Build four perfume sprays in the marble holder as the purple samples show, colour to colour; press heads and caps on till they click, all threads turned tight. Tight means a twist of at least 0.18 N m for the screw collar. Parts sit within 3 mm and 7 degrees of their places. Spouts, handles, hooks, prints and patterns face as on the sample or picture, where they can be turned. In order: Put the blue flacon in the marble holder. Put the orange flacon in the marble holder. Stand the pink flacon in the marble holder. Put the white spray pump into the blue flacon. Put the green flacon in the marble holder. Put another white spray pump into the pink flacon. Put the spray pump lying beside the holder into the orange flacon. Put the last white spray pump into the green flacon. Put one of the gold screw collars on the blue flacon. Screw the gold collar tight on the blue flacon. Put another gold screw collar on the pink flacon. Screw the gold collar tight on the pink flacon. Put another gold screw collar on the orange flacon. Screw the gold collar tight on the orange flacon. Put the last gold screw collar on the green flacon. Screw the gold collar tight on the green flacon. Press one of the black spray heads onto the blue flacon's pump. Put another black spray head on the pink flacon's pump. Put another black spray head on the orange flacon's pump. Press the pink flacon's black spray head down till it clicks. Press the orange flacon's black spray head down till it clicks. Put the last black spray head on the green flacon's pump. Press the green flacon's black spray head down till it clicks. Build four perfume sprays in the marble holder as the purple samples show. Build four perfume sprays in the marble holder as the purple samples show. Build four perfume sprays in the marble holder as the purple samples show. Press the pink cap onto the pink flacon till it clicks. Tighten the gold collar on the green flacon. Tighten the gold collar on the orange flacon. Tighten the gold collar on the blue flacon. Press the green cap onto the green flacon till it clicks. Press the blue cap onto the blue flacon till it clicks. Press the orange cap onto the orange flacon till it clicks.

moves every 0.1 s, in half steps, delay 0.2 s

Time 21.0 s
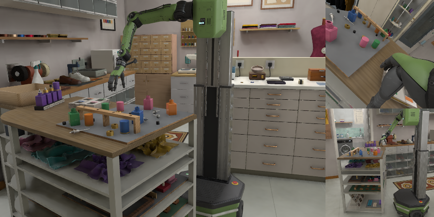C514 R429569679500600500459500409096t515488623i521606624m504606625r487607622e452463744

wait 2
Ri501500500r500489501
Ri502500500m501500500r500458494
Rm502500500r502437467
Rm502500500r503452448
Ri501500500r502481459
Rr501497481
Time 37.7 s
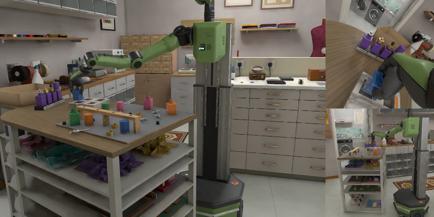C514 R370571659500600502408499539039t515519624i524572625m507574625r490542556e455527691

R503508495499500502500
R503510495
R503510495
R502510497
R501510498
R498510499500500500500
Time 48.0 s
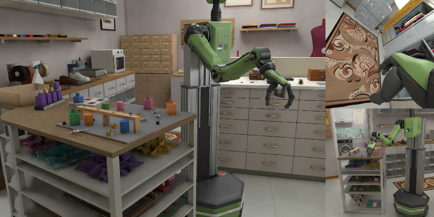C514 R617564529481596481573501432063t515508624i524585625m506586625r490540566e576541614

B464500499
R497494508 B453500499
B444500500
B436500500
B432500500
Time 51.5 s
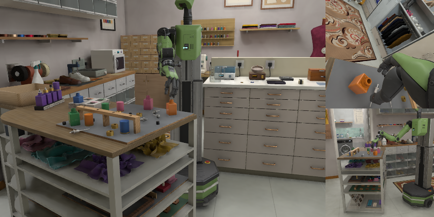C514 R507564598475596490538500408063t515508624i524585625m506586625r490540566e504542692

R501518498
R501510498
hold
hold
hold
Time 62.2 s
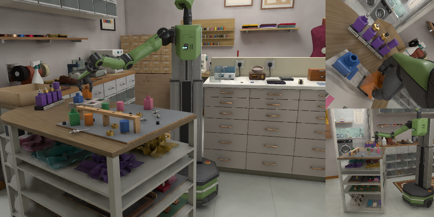C514 R378572679506597525404500527039t515519624i524573626m506572625r490543556e435532726

R500510500500500500500
R500510500
R501510498
R500508500
R500508500
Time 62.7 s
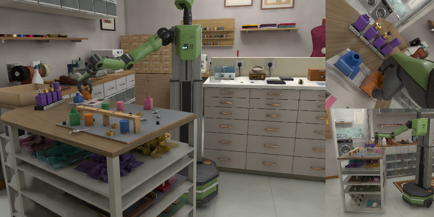C514 R378574679507597524404500527039t515519624i524573626m506572625r490543556e436532726

R500508500
R503510500
R500510500
R500510500499500502500
R500508500
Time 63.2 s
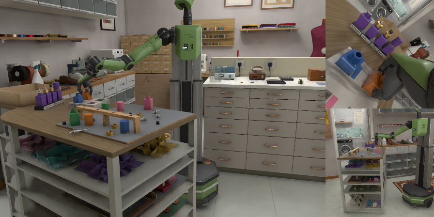C514 R378577679507597524404500527039t515519624i524573626m506572625r490543556e436533726

R503508500
R502508501
hold
R500506500
hold
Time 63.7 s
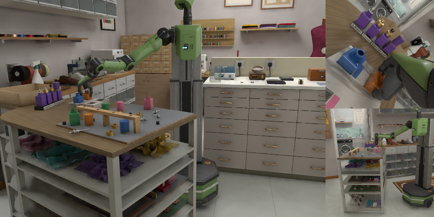C514 R378579679506597523404500527039t515519624i524573626m506572625r490543556e436534726

hold
R500500500500500500500
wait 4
R500500500
hold
hold
hold
Rt501514498i499493499m500494499
Rt500503500i500498500m500498500
Rt500499500i500501500m500501500
Rt500498500i500502500m500502500
Rt500497500i500504500m500504500
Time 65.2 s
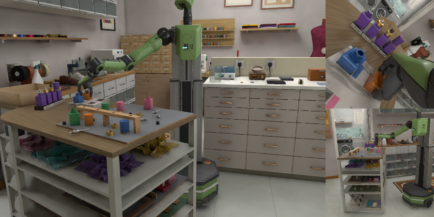C514 R378579679506597523404499527040t515518624i524573626m507572625r490543556e436534726

Rt500496500i500506500m500506500r500499501
Rt500495500i500507500m500507500r500498505
Rt500497500r500497506
Rr500498506
Rr500499505
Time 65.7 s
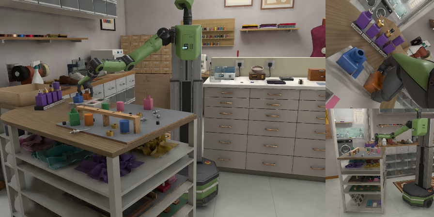C514 R377579679506597523404499527052t514512625i524580626m507579625r490542558e436534726

hold
Rr500500502
hold
Rr500500501
Rt501501500
R502494497t501497500i500503500m500504500
R506478487498496499500
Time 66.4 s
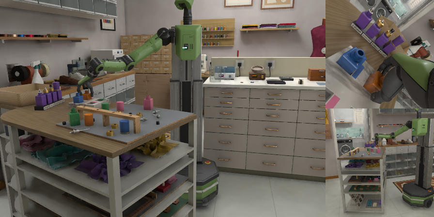C514 R378579679506597523404500527056t514511624i524582626m507582625r490540566e436534726

R514460473497490498500
R525440454494480498500t500499500
R539430437493472500500
R550436428491464499500
R559448422490462500500
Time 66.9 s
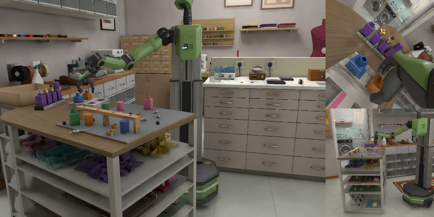C514 R381570672505598521401501517062t515508625i524585626m507585625r490540566e436533725

R565462424490460500500
R572468426490460500500
R576474429491460499500
R581478430491460499500
R587482434493460500500
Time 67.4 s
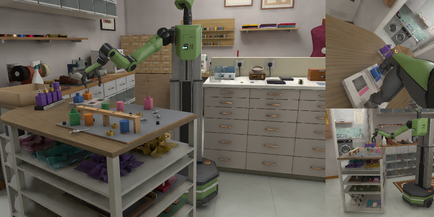C514 R397559653499599513401501483062t515508625i524585626m507585625r490540566e441534720

R592486438493460500500
R598490444494460498500
R602494449496460499500
R604498456496458499500
R608504461496458499500
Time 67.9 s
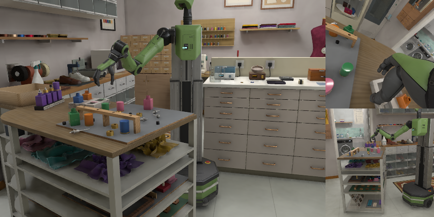C514 R419555638496600506414500449062t515508625i524585626m507585625r490540566e450540714

R611510467497460498500
R613516474498460499500
R615522482498460499500
R613528489498460499500
R603534496501464498500
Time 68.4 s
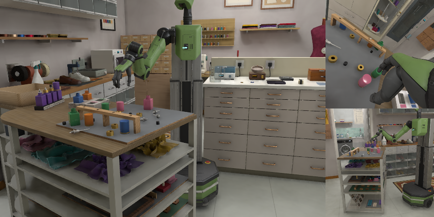C514 R447557630494600502437498422062t515508625i524585626m507585625r490540566e463548710

R589534501501468498500
R573534504501474498500
R560532505501480498500
R545526505501486498500
R532518503501490498500
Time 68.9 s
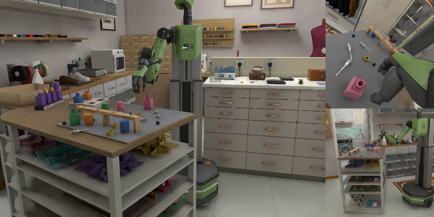C514 R469565629495600501462499408062t515508625i524585626m507585625r490540566e477556713

R518510503
R507504500500498500500
hold
hold
R506510499500502497500
R509522497498502496500
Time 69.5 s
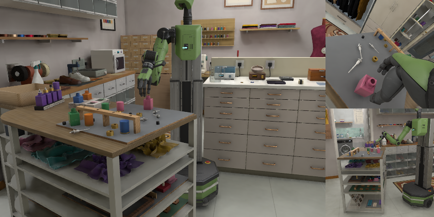C514 R475569630496600501468499405062t515508625i524585626m507585625r490540566e481559715

R512530496499502494500
R509532497
R507530497500500497500
R506526499
R503520500
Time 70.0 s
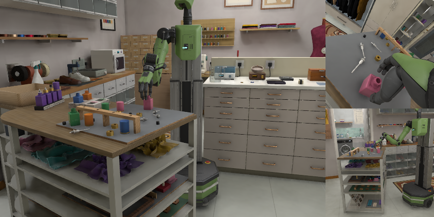C514 R477574629499600500467500406062t515508625i524585626m507585625r490540566e483561717

R502516501
R500510500500500500500
hold
hold
hold
